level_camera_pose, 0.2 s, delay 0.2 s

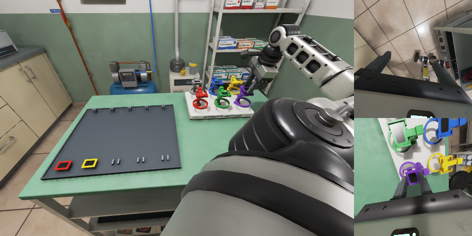R 307 286 546, -11 96 25, -6 -25 97, 30. L -517 215 -160, 0 100 0, 57 0 82, 110. Base. Head -55 40. Camera 1284, 0 64 77, 100 0 0
R577572387489596525494475597030 L371554210500600500557500582110 B500500500 E500500

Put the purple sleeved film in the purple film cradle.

R577574387489596525494475597000
